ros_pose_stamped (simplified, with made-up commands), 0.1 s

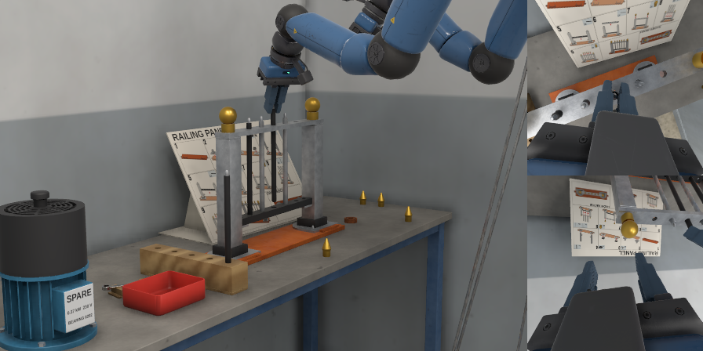R 613 -219 442, 55 19 -81, -32 95 0, 56. L 668 6 336, 44 -24 -87, -48 -88 0, 11. Base. Camera -434 1479 483, 60 -78 -17, -79 -61 -1
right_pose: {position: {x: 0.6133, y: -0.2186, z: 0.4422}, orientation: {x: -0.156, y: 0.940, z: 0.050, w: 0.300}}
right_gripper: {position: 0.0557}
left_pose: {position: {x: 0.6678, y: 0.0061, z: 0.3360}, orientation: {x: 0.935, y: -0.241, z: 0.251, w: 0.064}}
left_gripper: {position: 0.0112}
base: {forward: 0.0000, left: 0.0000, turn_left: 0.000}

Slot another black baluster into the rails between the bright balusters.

right_pose: {position: {x: 0.6130, y: -0.2185, z: 0.4424}, orientation: {x: -0.156, y: 0.940, z: 0.050, w: 0.300}}
left_pose: {position: {x: 0.6671, y: 0.0065, z: 0.3228}, orientation: {x: 0.937, y: -0.241, z: 0.246, w: 0.065}}
left_gripper: {position: 0.0002}
base: {forward: 0.0000, left: -0.0001, turn_left: 0.000}
